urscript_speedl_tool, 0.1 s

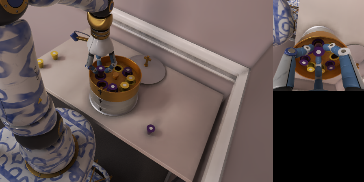R -66 508 518, 0 100 0, 67 0 74, 29, tips 0 -22 146, 20 11 147, -20 11 146. Base. Camera 664, 11 77 63, 99 -14 0

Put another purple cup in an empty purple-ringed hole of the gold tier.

speedl(in_tool([-0.001, -0.010, 0.048, 0.00, 0.00, 0.00]), a=5)
rq_move(230)
set_thumb([0.000, 0.000, 0.000])
set_index([0.000, 0.000, 0.000])
set_middle([0.000, 0.000, 0.000])
set_base([0.000, 0.000, 0.00])
